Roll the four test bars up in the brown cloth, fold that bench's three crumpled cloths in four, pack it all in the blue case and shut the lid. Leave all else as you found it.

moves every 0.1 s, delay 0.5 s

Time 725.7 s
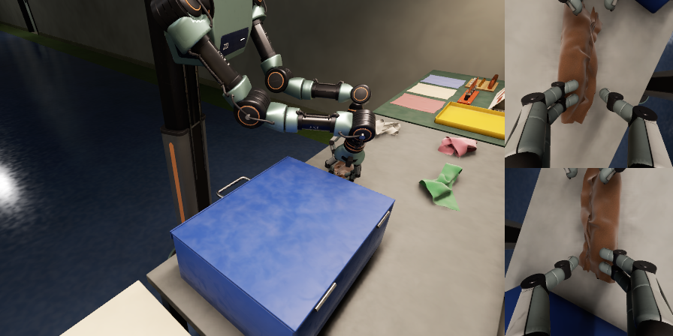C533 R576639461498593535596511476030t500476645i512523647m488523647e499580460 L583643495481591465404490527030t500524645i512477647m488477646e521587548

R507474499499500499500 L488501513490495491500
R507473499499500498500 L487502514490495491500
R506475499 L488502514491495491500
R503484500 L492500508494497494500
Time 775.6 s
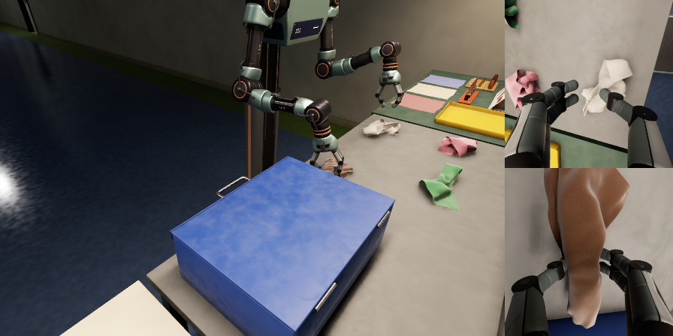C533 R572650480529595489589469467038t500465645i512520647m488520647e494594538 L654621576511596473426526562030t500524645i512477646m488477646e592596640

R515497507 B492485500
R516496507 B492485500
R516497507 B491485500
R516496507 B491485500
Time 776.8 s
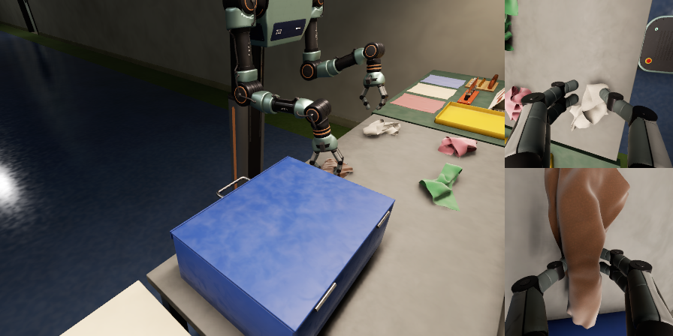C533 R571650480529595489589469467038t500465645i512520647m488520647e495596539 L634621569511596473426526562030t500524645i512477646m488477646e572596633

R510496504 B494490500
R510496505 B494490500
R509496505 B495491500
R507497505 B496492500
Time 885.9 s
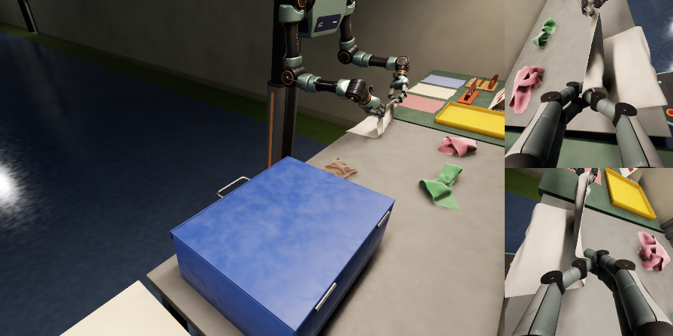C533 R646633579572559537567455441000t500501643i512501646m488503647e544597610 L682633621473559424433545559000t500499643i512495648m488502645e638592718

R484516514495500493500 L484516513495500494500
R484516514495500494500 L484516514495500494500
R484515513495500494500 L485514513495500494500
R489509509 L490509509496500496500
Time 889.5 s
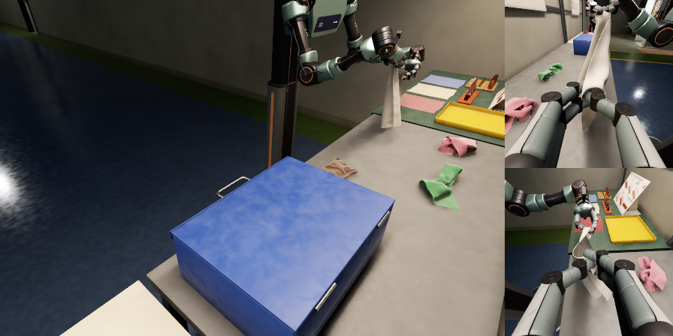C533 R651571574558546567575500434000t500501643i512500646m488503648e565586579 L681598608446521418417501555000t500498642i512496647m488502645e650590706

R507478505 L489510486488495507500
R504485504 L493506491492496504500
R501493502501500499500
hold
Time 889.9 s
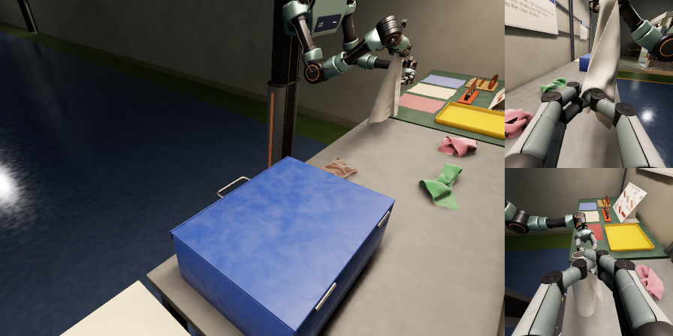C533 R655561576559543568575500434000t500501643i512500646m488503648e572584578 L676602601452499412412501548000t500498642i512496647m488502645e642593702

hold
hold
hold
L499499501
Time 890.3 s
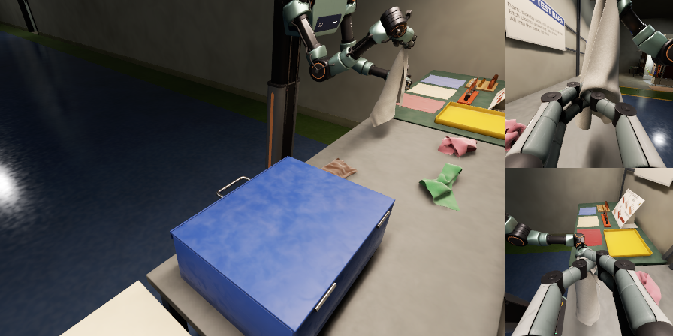C533 R657555578560541569575500434000t500501643i512500646m488503648e575581578 L674605597457486411410500544000t500498642i512496647m488502645e638595697

L499500502
hold
hold
hold
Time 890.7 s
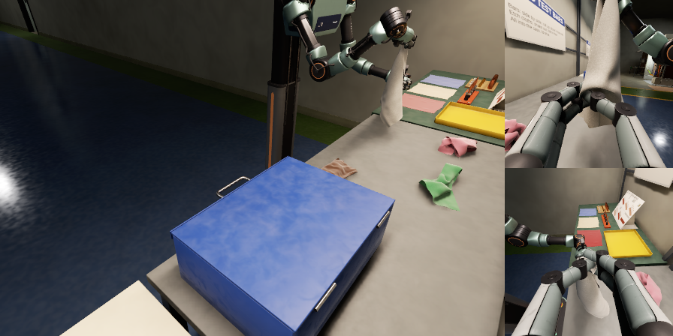C533 R657555578560541569575500434000t500501643i512500646m488503648e575582578 L674605597457486411410500544000t500498642i512496647m488502645e638595697

hold
hold
hold
hold
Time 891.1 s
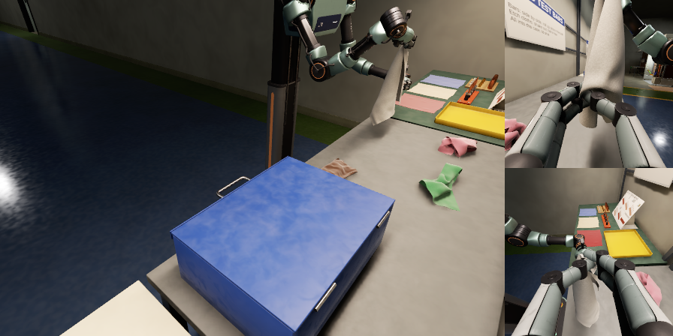C533 R657555578560541569575500434000t500501643i512500646m488503648e575582578 L674605597457486411410500544000t500498642i512496647m488502645e638595698

hold
hold
hold
hold
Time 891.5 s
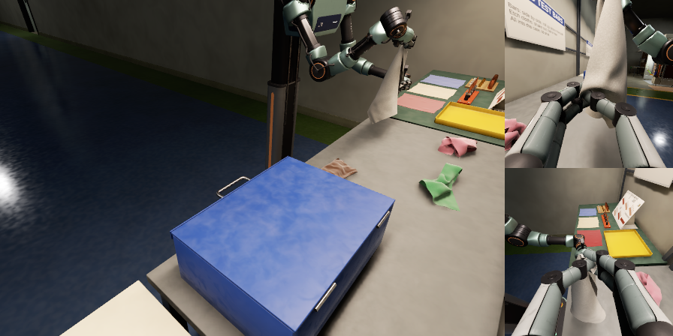C533 R657555578560541569575500434000t500501643i512500646m488503648e575582578 L674605597457486411410500544000t500498642i512496647m488502645e638595698

hold
hold
hold
hold
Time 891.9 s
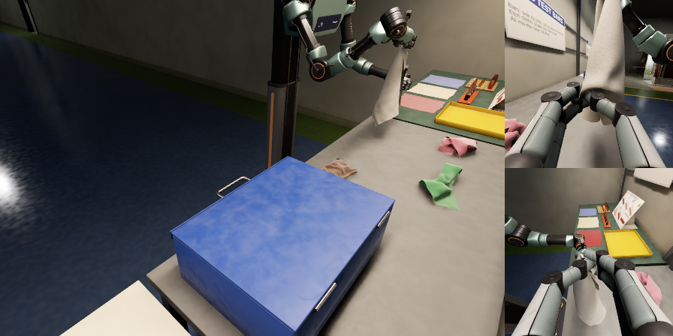C533 R657555578560541569575500434000t500501643i512500646m488503648e575582578 L674605597457486411410500544000t500498642i512496647m488502645e638595698

hold
hold
hold
hold
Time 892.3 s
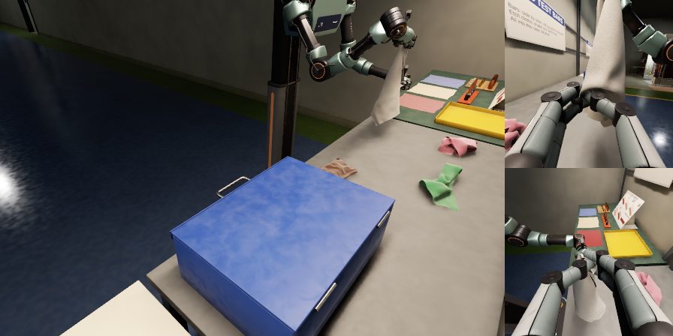C533 R657555578560541569575500434000t500501643i512500646m488503648e575582578 L674605597457486411410500544000t500498642i512496647m488502645e638595698

hold
hold
hold
hold
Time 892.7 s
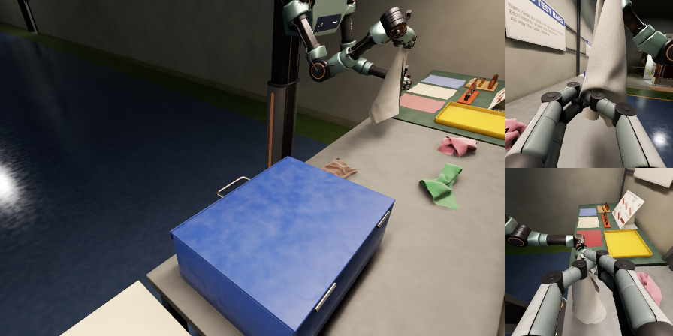C533 R657555578560541569575500434000t500501643i512500646m488503648e575582578 L674605597457486411410500544000t500498642i512496647m488502645e638595698

hold
hold
hold
hold
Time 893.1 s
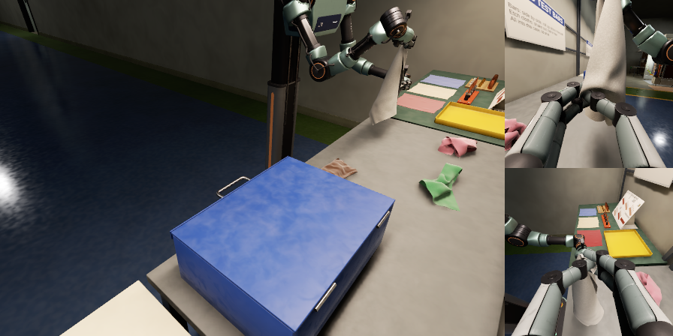C533 R657555578560541569575500434000t500501643i512500646m488503648e575582578 L674605597457486411410500544000t500498642i512496647m488502645e638595698

hold
hold
hold
hold
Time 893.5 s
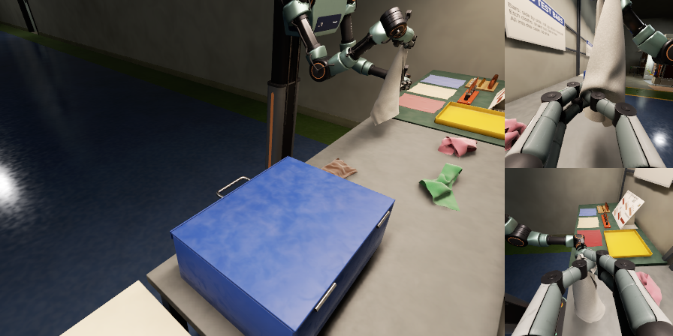C533 R657555578560541569575500434000t500501643i512500646m488503648e575582578 L674605597457486411410500544000t500498642i512496647m488502645e638595698

hold
hold
hold
hold
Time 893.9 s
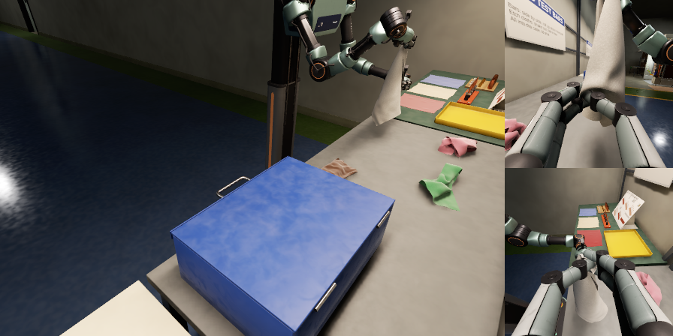C533 R657555578560541569575500434000t500501643i512500646m488503648e575582578 L674605597457486411410500544000t500498642i512496647m488502645e638595698

hold
hold
hold
hold
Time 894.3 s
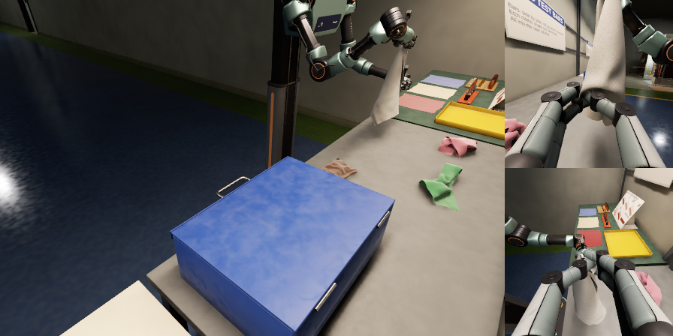C533 R657555578560541569575500434000t500501643i512500646m488503648e575582578 L674605597457486411410500544000t500498642i512496647m488502645e638595698

hold
Lt500480486i500522487m500516490
Lt500498496i500506495m500500497
Lt500520502i500485499m500484500
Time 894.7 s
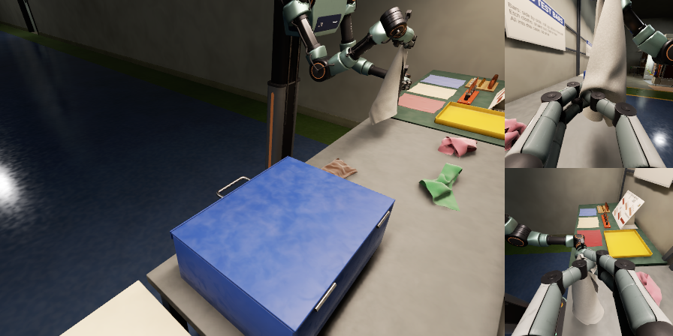C533 R657555578560541569575500434000t500501643i512500646m488503648e575582578 L674605597457486411410500544000t500498642i512496647m488502645e638595698

Lt500530504i500481500m500477502
Lt500533505i500474500m500475503
Lt500525502i500483500m500474502
L499498500500501500500t500508500i500492500m500487500
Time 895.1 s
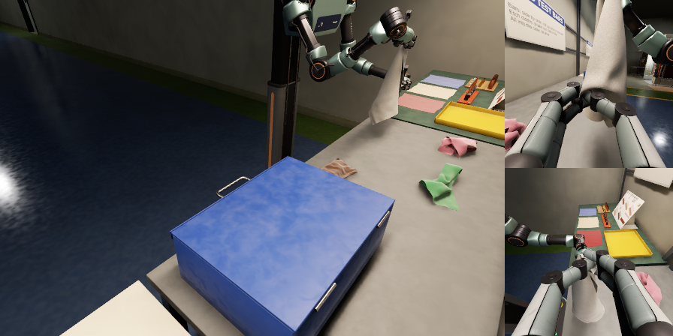C533 R657555578560541569575500434000t500501643i512500646m488503648e575582578 L674605597457486411410500544000t500498642i512496647m488502645e638595698

Lt500499500m500494500
Lt500497500
Li500501500m500501500
L499499501t500499500
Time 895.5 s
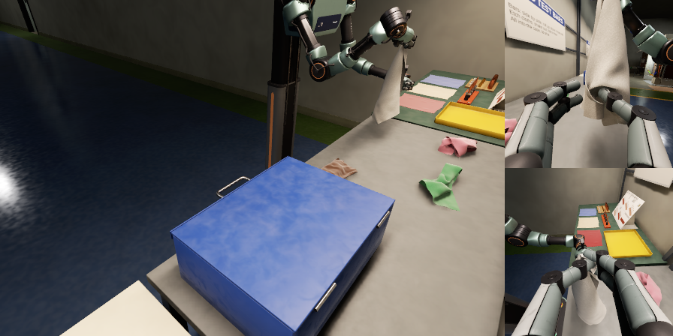C533 R657555578560541569575500434000t500501643i512500646m488503648e575582578 L674605597457486411410500544037t500530645i512473646m488477646e638595698

hold
hold
hold
L503504509
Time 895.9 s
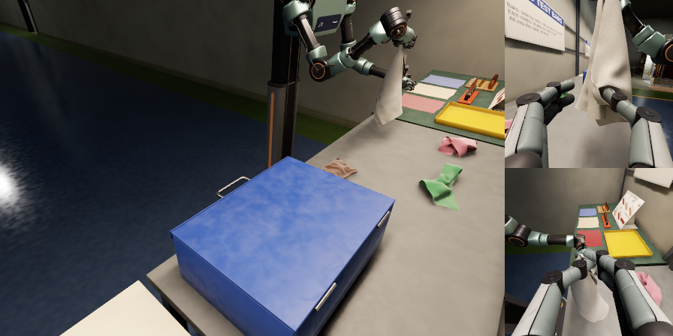C533 R657555578560541569575500434000t500501643i512500646m488503648e575582578 L674605597456486411410500544041t500530645i512471646m488471646e638595697

L507509518
L510512523
L510511522
L509511521
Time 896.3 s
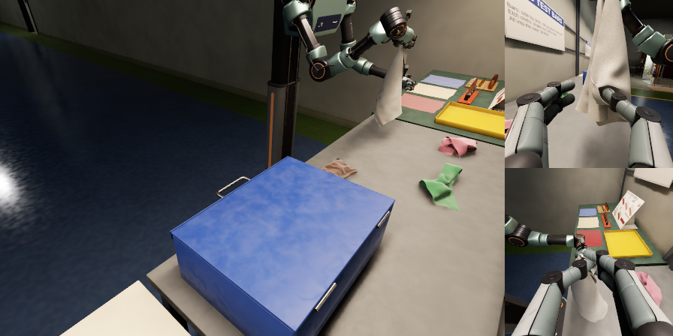C533 R657555578560541569575500434000t500501643i512500646m488503648e575582578 L674605597456486411410500544040t500529645i512472646m488471646e638595697

L509512521
L509511521
L509510520
L505506513
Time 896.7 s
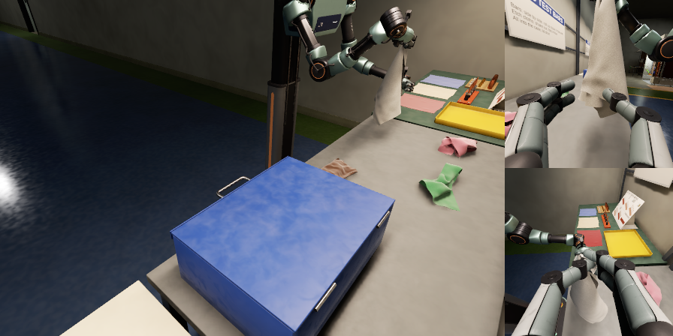C533 R657555578560541569575500434000t500501643i512500646m488503648e575582578 L677610605456486411410500544040t500529645i512472646m488471646e641594702

hold
hold
hold
hold
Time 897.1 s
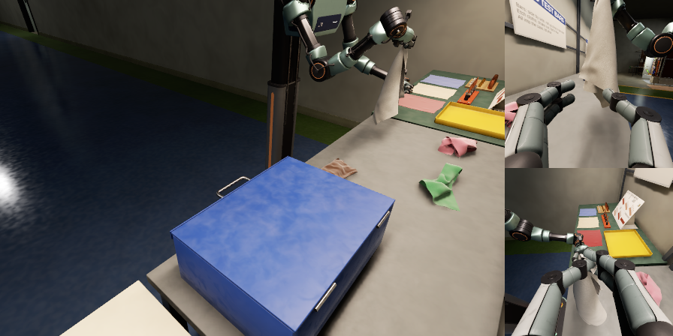C533 R657555578560541569575500434000t500501643i512500646m488503648e575582578 L682615614456486411410500544040t500529645i512472646m488471646e645592706

hold
hold
L499499500
hold
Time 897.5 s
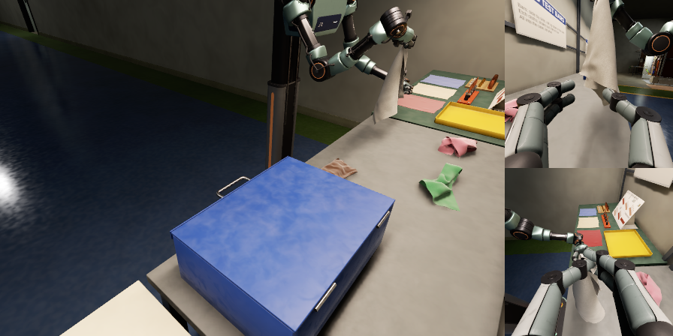C533 R657555578560541569575500434000t500501643i512500646m488503648e575582578 L682616615456486411410500544040t500529645i512472646m488471646e646592706

hold
L498498500
hold
hold
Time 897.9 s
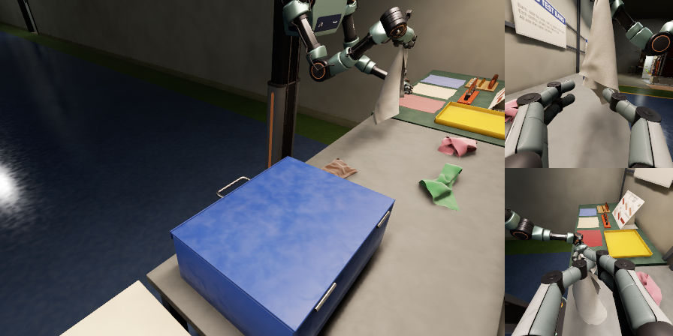C533 R657555578560541569575500434000t500501643i512500646m488503648e575582578 L682616615456486411410500544040t500529645i512472646m488471646e646592706

hold
hold
hold
hold
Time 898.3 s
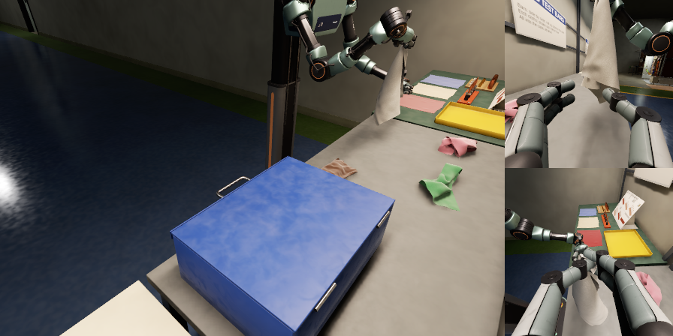C533 R657555578560541569575500434000t500501643i512500646m488503648e575582578 L682615615456486411410500544040t500529645i512472646m488471646e646592706

hold
hold
hold
hold
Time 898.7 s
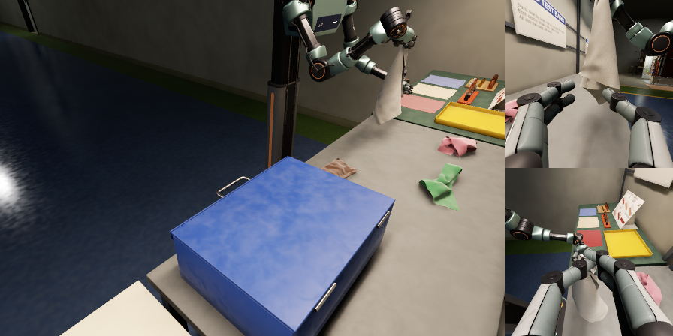C533 R657555578560541569575500434000t500501643i512500646m488503648e575582578 L682615615456486411410500544040t500529645i512472646m488471646e646592706

hold
hold
hold
hold
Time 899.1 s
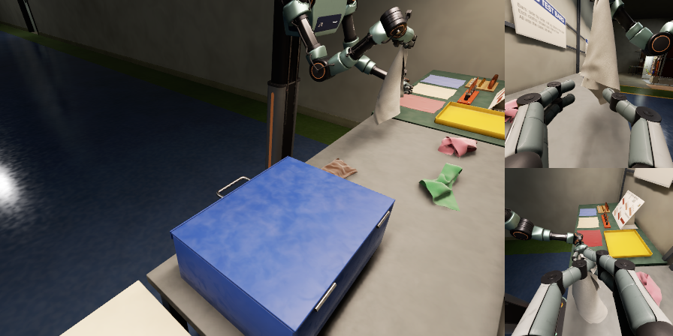C533 R657555578560541569575500434000t500501643i512500646m488503648e575582578 L682615615456486411410500544040t500529645i512472646m488471646e646592706

hold
hold
hold
hold
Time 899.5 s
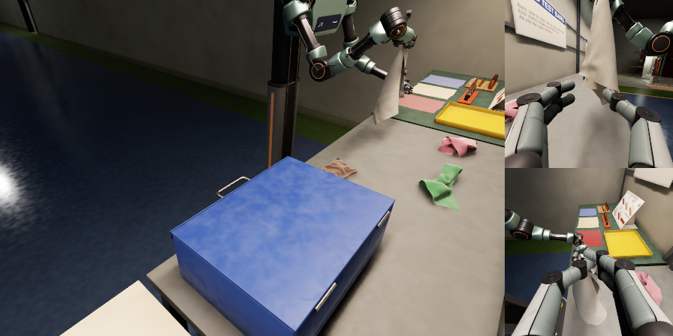C533 R657555578560541569575500434000t500501643i512500646m488503648e575582578 L682615615456486411410500544040t500529645i512472646m488471646e646592706

hold
hold
hold
R498499501496498497500
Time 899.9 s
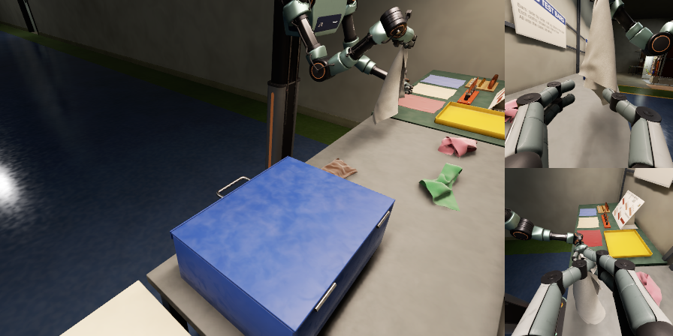C533 R657555578560541569575500434000t500501643i512500646m488503648e575582578 L682615615456486411410500544040t500529645i512472646m488471646e646592706

R498499501493496494500
R498499500492495492500
R497499500492496492500
R497498500491496492500
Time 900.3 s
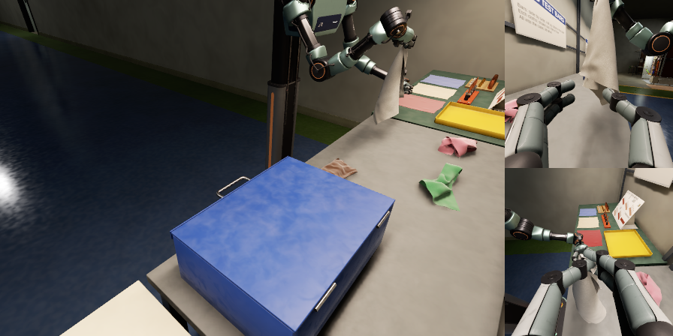C533 R657555578560541569575500434000t500501643i512500646m488503648e575582578 L682615615456486411410500544040t500529645i512472646m488471646e646592706

R497498501491495492500 L499499500
R498498501491495492500
R498499501492495492500
R498499501492495492500
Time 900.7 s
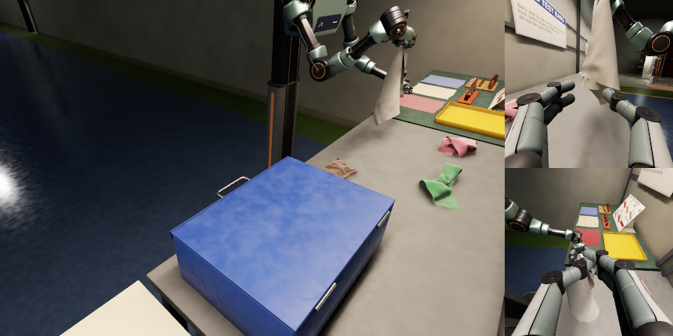C533 R657555578560542568578485440000t500501643i512500645m488504648e575582578 L682615615456486411410500544040t500529645i512472646m488471646e646592706

R497499500491495492500
R497499500491495492500
R497499500491495492500
R498499501491495492500
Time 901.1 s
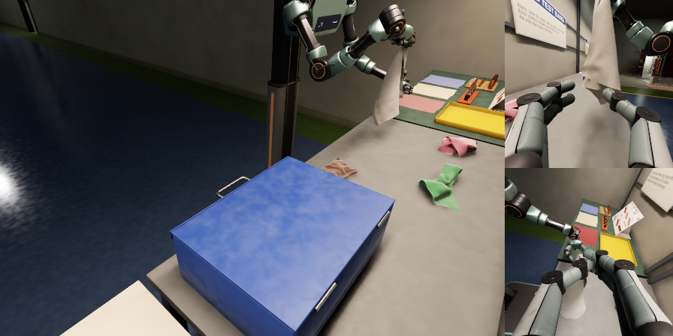C533 R656555578561544567580469448000t500502642i512500645m488504648e575582578 L682615615456486411410500544040t500529645i512472646m488471646e646592706

R498498501491495492500
R498498501492495492500
R497499501492496492500
R497499500491496492500
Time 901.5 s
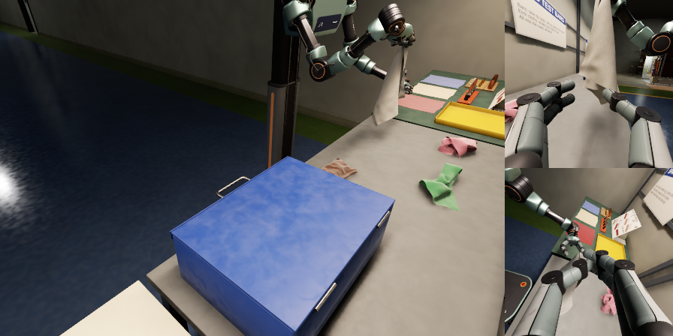C533 R656555578561545565579454459000t500502643i512500646m488504648e575582578 L682615615456486411410500544040t500529645i512472646m488471646e646592706

R497499500491495492500
R498498500491495492500
R498499501492495492500
R498499501491495492500
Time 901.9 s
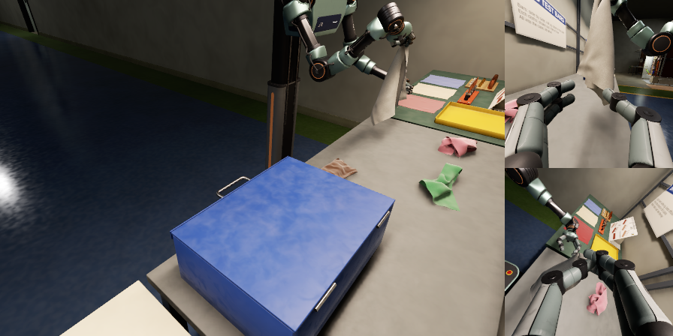C533 R655555578562546564575441470000t500502643i512500646m488504648e575582579 L682615615456486411410500544040t500529645i512472646m488471646e646592706

R498499501492495492500
R497498501492495492500
R497498500491495492500
R497498500491495492500
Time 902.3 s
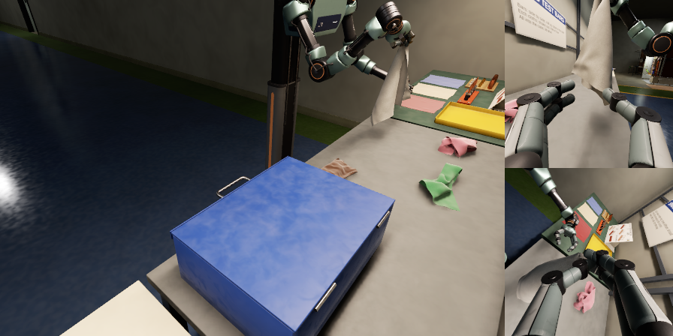C533 R655555578563547562569429484000t500502643i512501646m488504648e574582579 L682615615456486411410500544040t500529645i512472646m488471646e646592706

R498499501491495492500
R498499501492495492500
R497499501492495492500
R497499500492496492500
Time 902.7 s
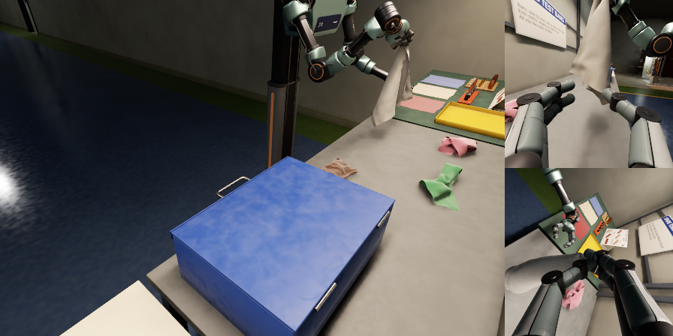C533 R654555577564547561561421498000t500502643i512501646m488504648e574583579 L682615615456486411410500544040t500529645i512472646m488471646e646592706

R497499500491496492500
R498499501491495492500
R498499501492495492500
R499499501495497495500
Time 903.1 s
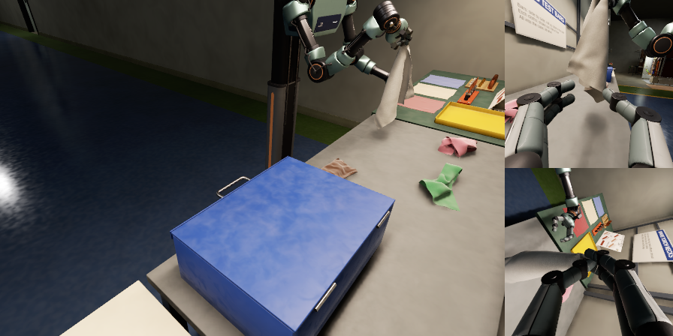C533 R654555578565547560551415512000t500502642i512502647m488505648e573583579 L682615615456486411410500544040t500529645i512472646m488471646e646592706

hold
hold
hold
hold
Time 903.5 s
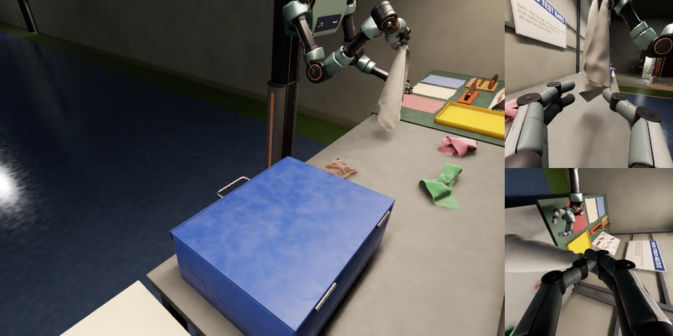C533 R653555577566547559539412526000t500502642i512502647m488504648e572584579 L682615615456486411410500544040t500529645i512472646m488471646e646592706

hold
hold
hold
hold
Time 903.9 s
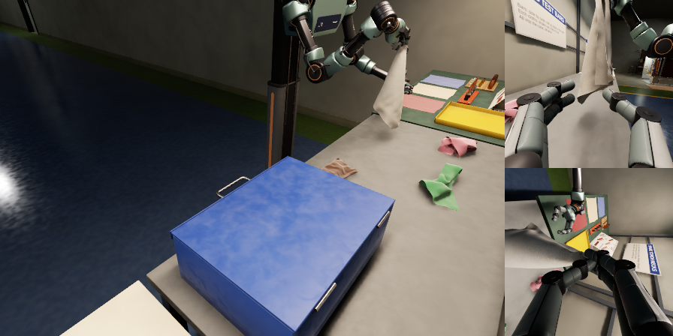C533 R653555577566547558538412528000t500502642i512501646m488504648e572584580 L682615615456486411410500544040t500529645i512472646m488471646e646592706

hold
hold
hold
hold
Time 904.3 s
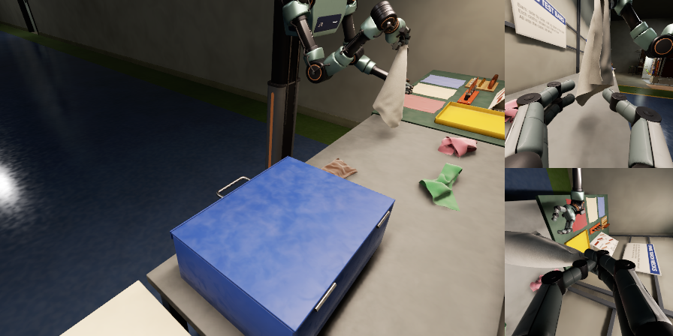C533 R654555577567547558538412528000t500502642i512501646m488504648e572584580 L682615615456486411410500544040t500529645i512472646m488471646e646592706

hold
hold
hold
hold
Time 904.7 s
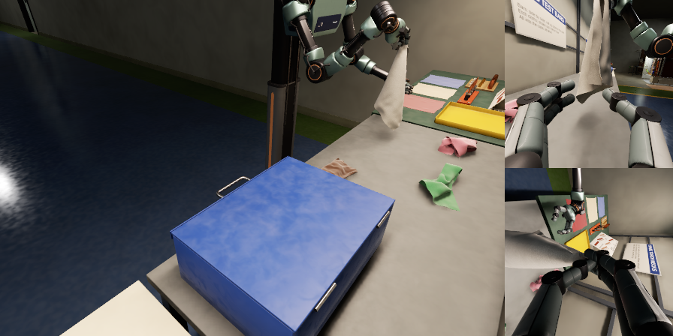C533 R654555578566547558538412528000t500502642i512501646m488504648e572584580 L682615615456486411410500544040t500529645i512472646m488471646e646592706

hold
hold
hold
hold
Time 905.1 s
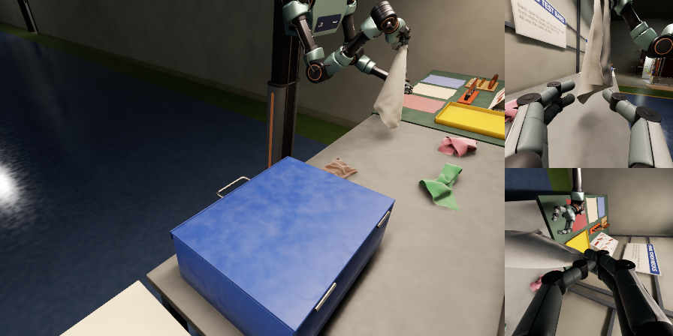C533 R654555578566547558538412528000t500502642i512501646m488504648e572584580 L682615615456486411410500544040t500529645i512472646m488471646e646592706

hold
hold
hold
hold
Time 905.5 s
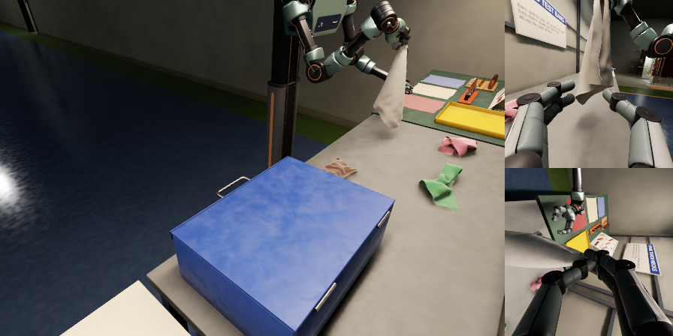C533 R654555577566547558538412528000t500502642i512501646m488504648e572584580 L682615615456486411410500544040t500529645i512472646m488471646e646592706

hold
hold
hold
hold
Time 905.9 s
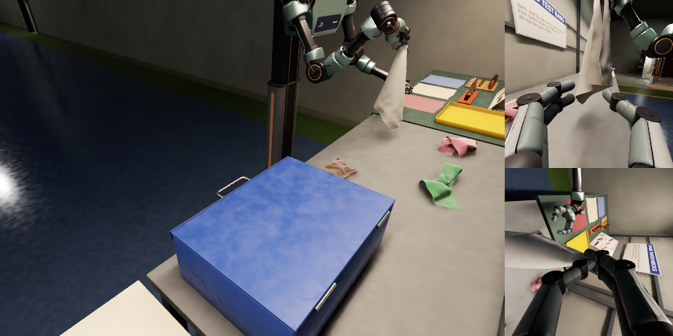C533 R654555577566547558538412528000t500502642i512501646m488504648e572584580 L682615615456486411410500544040t500529645i512472646m488471646e646592706

hold
hold
hold
hold
hold
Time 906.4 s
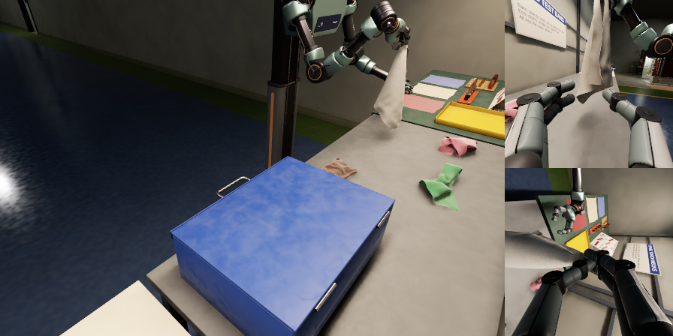C533 R654555577566547558538412528000t500502642i512501646m488504648e572584580 L682615615456486411410500544040t500529645i512472646m488471646e646592706

L491499495498503501500t500498500i500502500m500502500
L483500488497506502500t500497500
R498499500 L480500484497508502500t500487497i500509498m500509498
L480500485497508502500t500498500i500501500m500501500
L479500485497508502500t500490497i500509498m500509498
L480500487497508502500t500504501i500499501m500499501
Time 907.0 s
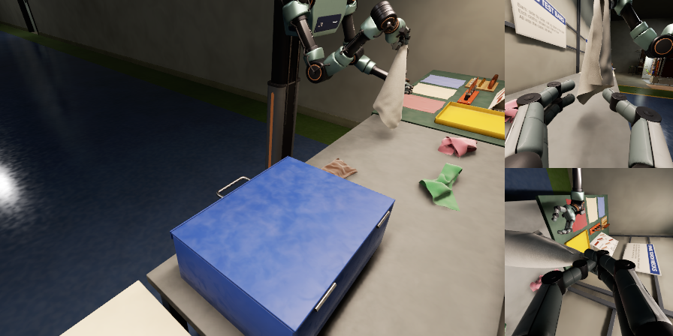C533 R654555578566547558538412528000t500502642i512501646m488504648e572584580 L681615614455485412411500546040t500529645i512472646m488472646e645592705

L487499492
L495499498499502500500t500506502
hold
L500499501
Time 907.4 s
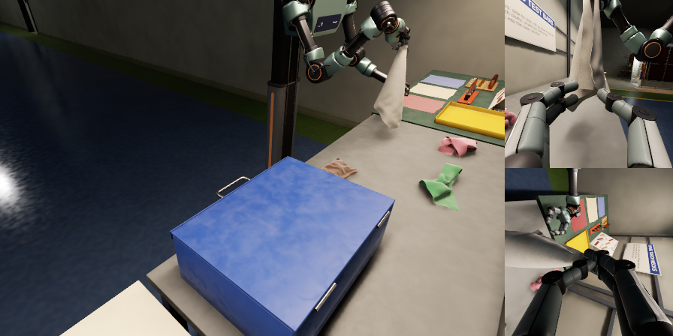C533 R653555577566547558538412528000t500502642i512501646m488504648e572584579 L673616608446479418417499555027t500522644i512477646m488477646e645592696

hold
L499499500t500497500i500502500m500503500
L495497495t500495499i500503500
L491496489t500498500i500502500m500502500
